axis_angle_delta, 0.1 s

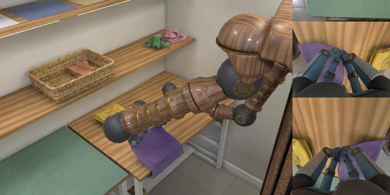R 696 -104 102, 26 0 -96, -68 71 -19, 2, tips 0 -9 180, 10 4 179, 0 12 181, -11 -2 183. L 696 128 103, 26 0 -97, 68 71 19, 0, tips 0 6 181, 11 -4 177, 2 -13 184, -11 -2 181. Base. Camera -210 918 1196, 59 -59 -55, -72 -69 -3

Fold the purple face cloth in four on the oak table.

right position: 0.0 0.0 0.0; rotation: -0.98 0.13 0.13 0.2; gripper: 0.0; thumb: 0.0 3.4 -2.5; index: -4.3 -0.3 -3.7; middle: 0.1 -4.9 -4.2; ring: 5.0 0.2 -4.5
left position: 0.1 0.0 -0.2; rotation: 0.29 -0.61 -0.74 0.1; thumb: 0.0 -3.7 -2.7; index: -4.1 0.4 -3.4; middle: -0.2 5.4 -4.5; ring: 4.8 0.2 -4.3
base: 0.0 0.0 0.0
